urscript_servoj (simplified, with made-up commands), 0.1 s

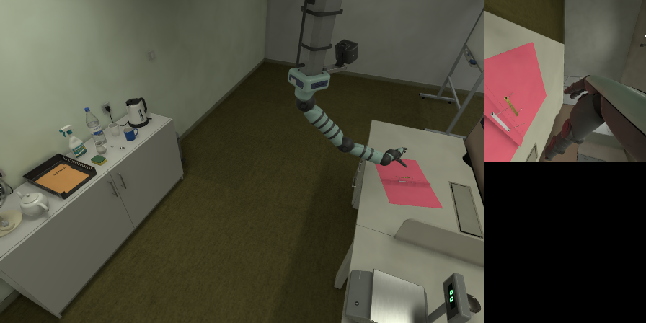R joints 46 45 43 -58 -24 -65, 646 -345 198, 70 -38 -60, 53 85 8, 96, tips 15 -12 123, 26 105 124, 5 106 125, -16 106 122, -40 102 103. Torso joints 321. Base. Camera -945 -1143 1386, 32 69 -65, 91 -42 0
servoj([0.8024, 0.7783, 0.7484, -1.0135, -0.4231, -1.1260])
rq_move(0)
set_thumb([0.015, -0.012, 0.123])
set_index([0.026, 0.105, 0.124])
set_middle([0.005, 0.106, 0.125])
set_ring([-0.016, 0.106, 0.122])
set_little([-0.040, 0.102, 0.103])
set_torso([0.321])
set_base([0.000, 0.000, 0.0000])

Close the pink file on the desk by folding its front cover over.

servoj([0.8028, 0.7768, 0.7675, -1.0205, -0.4326, -1.1098])
set_torso([0.298])
set_base([0.000, 0.000, -0.0001])
